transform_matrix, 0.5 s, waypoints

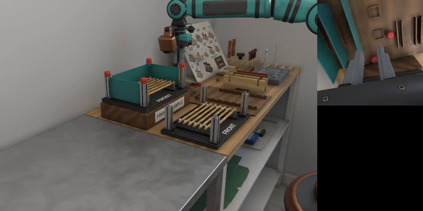R 758 315 144, -1 0 -100, -98 -21 1, 22. Base. Camera -117 1295 439, 67 -65 -36, -70 -71 -1
matrix: 0.207 -0.978 -0.006 0.758 -0.978 -0.207 -0.002 0.315 0.001 0.006 -1.000 0.144; gripper: 0.022
base: 0.000 0.000 0.000

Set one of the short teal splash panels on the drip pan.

matrix: 0.188 -0.982 -0.003 0.795 -0.982 -0.188 -0.001 0.308 0.000 0.003 -1.000 0.106
